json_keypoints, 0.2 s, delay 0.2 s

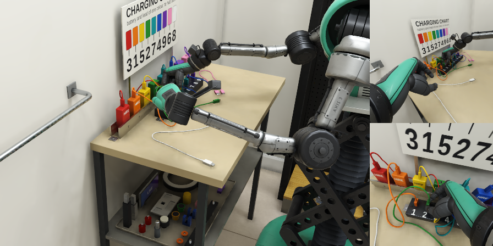R 608 55 57, 7 48 -87, 99 -12 1, 4, tips 15 32 125, 17 57 126, 6 45 63, -11 43 56, -22 42 51. L 454 304 163, 7 -62 -78, -79 45 -42, 8, tips 15 -31 125, 15 -64 125, 6 -44 74, -10 -40 66, -21 -39 60. Base. Camera 13 1311 744, 33 -80 -50, -91 -40 4
{"right": {"points": [599.8, -2.8, 161.7, 596.4, 56.5, 56.8, 620.0, 53.7, 57.1], "thumb": [15.0, 32.3, 124.5], "index": [16.9, 56.8, 126.0], "middle": [6.2, 45.3, 62.6], "ring": [-10.5, 42.8, 56.4], "little": [-22.2, 42.0, 51.0]}, "left": {"points": [446.2, 378.0, 257.3, 443.4, 310.0, 157.5, 465.4, 297.6, 169.2], "thumb": [14.7, -30.8, 124.8], "index": [15.2, -63.6, 125.3], "middle": [6.4, -43.6, 74.3], "ring": [-9.7, -39.9, 66.2], "little": [-21.1, -39.1, 59.8]}, "base": [0.0, 0.0, 0.000]}

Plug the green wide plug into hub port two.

{"right": {"points": [600.4, -2.3, 157.1, 598.4, 56.3, 52.0, 618.2, 53.9, 52.1], "thumb": [17.0, 53.3, 117.0], "index": [19.9, 36.7, 117.5], "middle": [6.2, 44.8, 63.8], "ring": [-10.6, 42.8, 55.9], "little": [-21.8, 41.9, 51.4]}, "left": {"points": [447.8, 378.2, 256.4, 444.9, 310.1, 156.7, 466.9, 297.7, 168.4], "thumb": [15.1, -31.5, 124.8], "index": [14.9, -62.9, 125.6], "middle": [6.3, -43.7, 74.4], "ring": [-9.8, -40.1, 65.5], "little": [-20.9, -39.2, 59.9]}}
